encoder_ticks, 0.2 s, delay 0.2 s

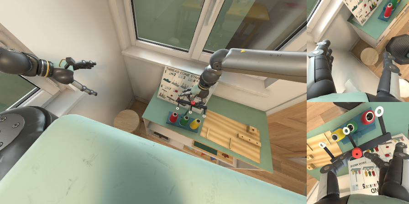R joints 101 23 -116 98 -67 8 96, 521 -112 275, -1 0 -100, 38 93 0, 32, tips 0 -27 145, 23 92 138, 0 23 146, -23 89 139. L joints 84 127 -75 138 -53 22 138, 354 422 463, 56 -36 -75, -80 -49 -36, 126, tips 0 76 145, 23 -74 147, 0 -74 147, -23 -74 147. Torso joints 847. Base. Camera 117 23 837, 48 16 -86, 32 -95 0
3199,2312,723,3165,1289,2133,3143,32,0,-27,145,23,92,138,0,23,146,-23,89,139,3007,3487,1198,3616,1444,2296,3615,126,0,76,145,23,-74,147,0,-74,147,-23,-74,147,847,0,0,2048

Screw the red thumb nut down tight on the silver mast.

3256,2284,637,3183,1367,2167,2624,35,0,-27,145,23,102,129,0,25,146,-23,102,130,3007,3488,1199,3616,1443,2297,3615,126,0,76,145,23,-74,147,0,-74,147,-23,-74,147,846,0,0,2048
